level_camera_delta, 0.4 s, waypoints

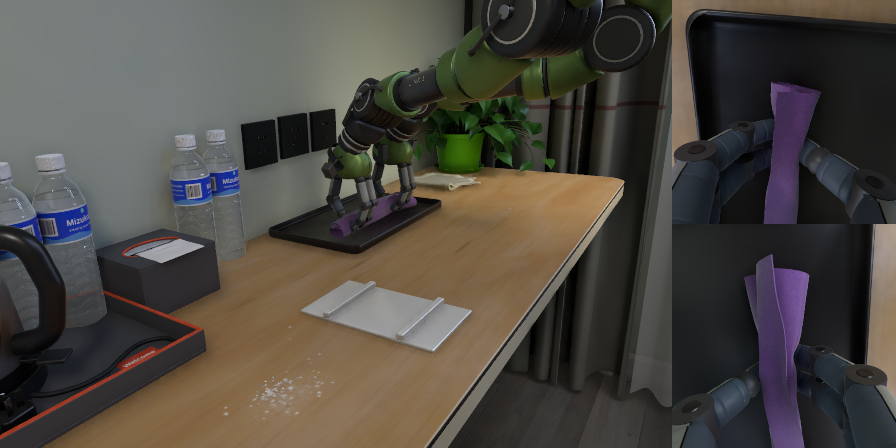R 112 295 1088, 0 100 0, 80 0 -60, 6, tips 0 -14 146, 12 9 147, -12 9 147. L 18 295 963, 0 100 0, -80 0 60, 7, tips 0 12 145, 12 -12 147, -12 -12 146. Base. Camera 1077, -1 30 95, 100 4 0

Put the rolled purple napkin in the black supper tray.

R500500501500500501522t500491499i500512499m500512499 L499500500500500500520t500510500i500491500m500491500 B500500500
